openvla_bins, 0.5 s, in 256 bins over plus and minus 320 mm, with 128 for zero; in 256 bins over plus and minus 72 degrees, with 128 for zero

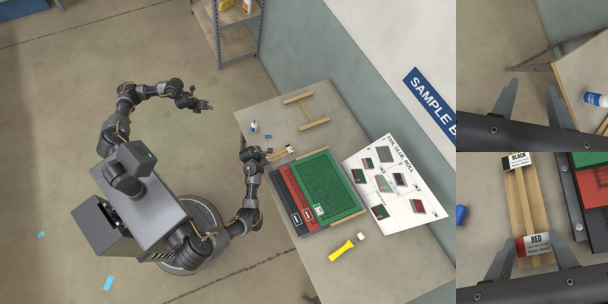R 215 34 1461, 54 10 83, 41 84 -36, 49. L -115 -251 1498, 51 4 86, 85 12 -51, 40. Base. Camera 2161, -3 -38 -92

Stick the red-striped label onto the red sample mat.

139 139 106 128 128 128 102 128 128 128 128 128 128 92 128 128 128
